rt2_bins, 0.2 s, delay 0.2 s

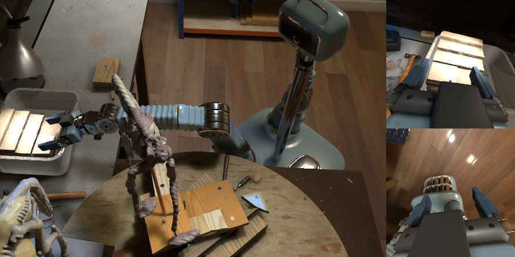R 425 -202 917, 0 0 -100, 0 -100 0, 94. L 390 737 911, 63 69 -36, 74 -67 1, 94. Camera -478 920 1933, 44 -42 -79, -67 -74 2

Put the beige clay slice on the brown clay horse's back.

0 128 128 128 128 128 128 0 131 133 121 132 125 126 0
